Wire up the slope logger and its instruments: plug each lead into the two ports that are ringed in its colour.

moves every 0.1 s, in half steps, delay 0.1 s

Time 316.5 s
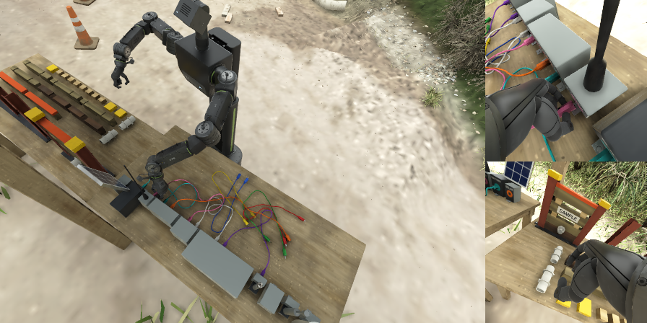C558 R342753527520597484437500422015t514520591i514559592m506537562r492534556l482533550e375706621 L411788369452588497428463558003t510471589i515450591m505462553r492464547l482465543e477712414

L492498493
hold
hold
hold
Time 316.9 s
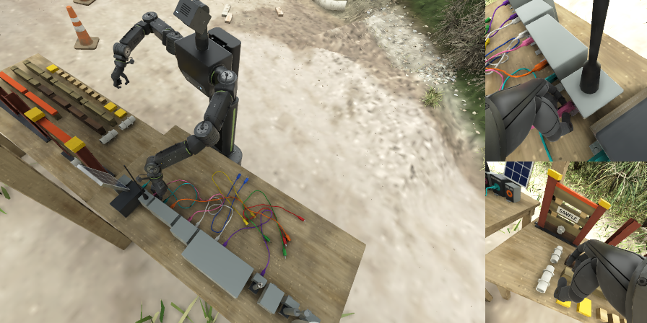C558 R342753527520597484437500422015t514520591i514559592m506537562r492534556l482533550e375706621 L411788368452588497427463558003t510471589i515450591m505462553r492464547l482465543e477712414

L497500497t507481489i505520486
L501500498t505486493i503516491
L503500500t501495498i501506498
L503500503t499500500i500500501
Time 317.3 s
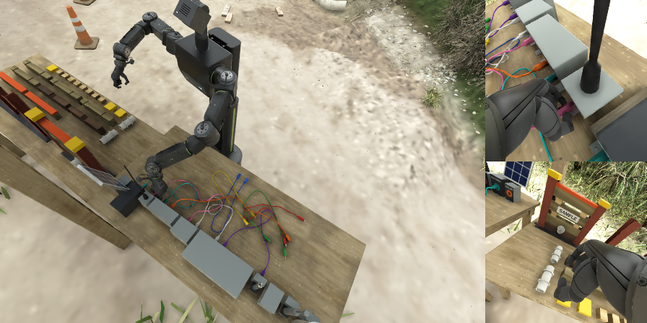C558 R342753526520597484437500422015t514520591i514559592m506537562r492534556l482533550e375706621 L411788369452588497428463558004t511472589i515450592m505462553r492464547l482465543e478712414

Lt499501500i500499500
Lt500502499i500499499
Lt500502499i500499499
L505500504t500505500i499496499m500500501r500501501l500500501
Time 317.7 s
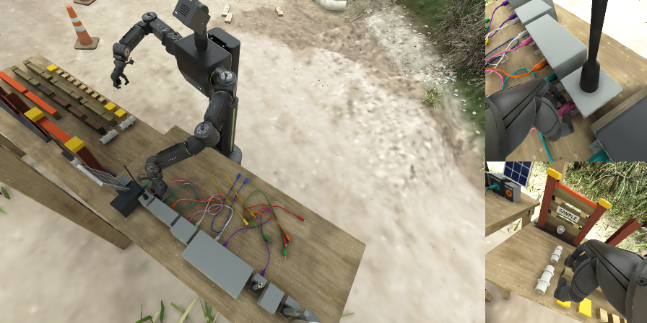C558 R341753526520597484437500422015t514520591i514559592m506537562r492534556l482533550e376706621 L411788369452588497428463559007t511474588i515447592m505462553r492464547l482465543e478712414

L511498512t502505502i499495500m500501505l501502502
L516496522t503503502i500497500m500500505r500502505l500501504
L519496530t503500501m500500505r500501503l500501503
L521498531m500500505r500501506e522490493
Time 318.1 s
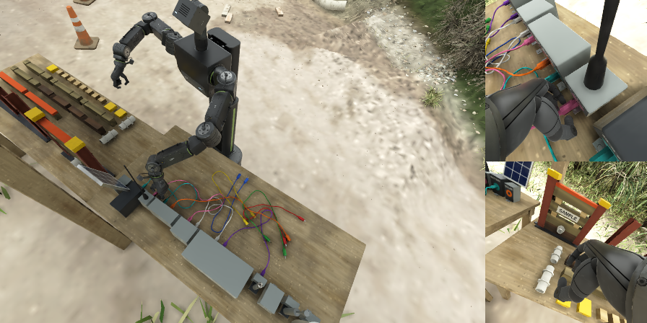C558 R341753526520597484437500422015t514520591i514559592m506537562r492534556l482533550e376706621 L413787371452588497428463559013t513479590i515443591m505463558r492466551l482467546e481711413

L516498524t501499500l500500501e512490495
Ll500500501
Lm500500501l500500501
Lt501498500i500503500r500500501l501500503
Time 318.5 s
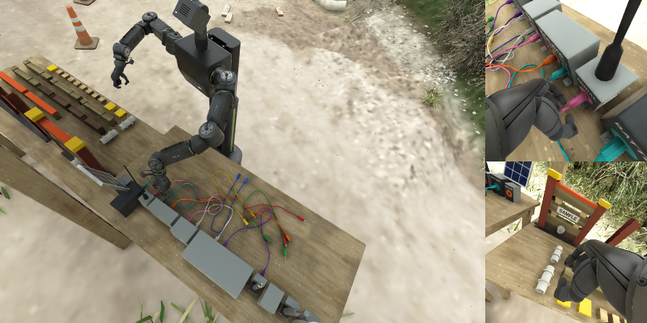C558 R341753526520597484437500422015t514520591i514559592m506537562r492534556l482533550e376705621 L414787374452588497428463559012t514478590i515443591m505463562r492466555l482467548e483709412

Lt500495500i500505500
Lt500496500i500505500
Lt500497500i500505500
Li500505500
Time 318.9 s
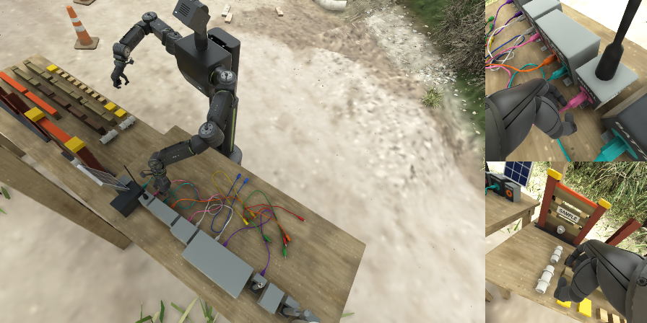C558 R341753526520597484437500422015t514520591i514559592m506537562r492534556l482533550e376705621 L414787374452588497428463559005t514474590i515448592m505463562r492466556l482467550e483709412

L503500500t500498500i500505500
Lt500498500i501505500
Lt500498500i500500499
Lt500497500i500499500
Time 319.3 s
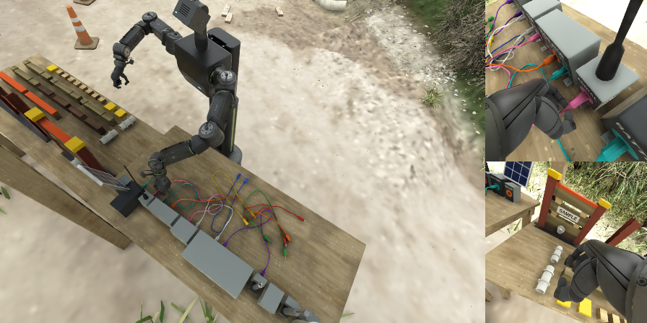C558 R342753526520597484437500422015t514520591i514559592m506537562r492534556l482533550e376705621 L415788374452588497428463559001t514471590i515452592m505463562r492466556l482467550e483709412

Lt500496500
Lt500496500
Lt500496500
Lt500499499i500503499
Lt501495496i501508496m500500498r500500498l500500498
